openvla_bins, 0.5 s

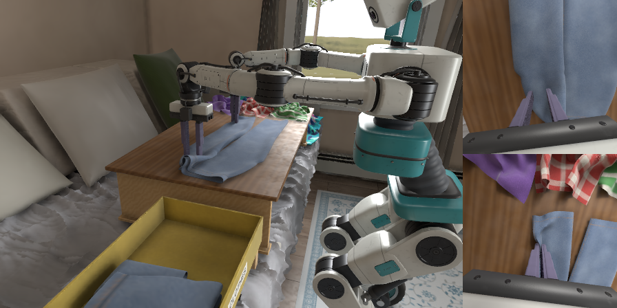R 15 -149 1414, -2 92 39, 95 14 -28, 4. L -125 -4 1059, 0 92 38, 94 14 -32, 34. Base. Camera 1184, 2 -92 -39

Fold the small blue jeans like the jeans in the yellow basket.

128 128 128 128 128 128 6 129 132 130 128 128 128 56 128 128 128
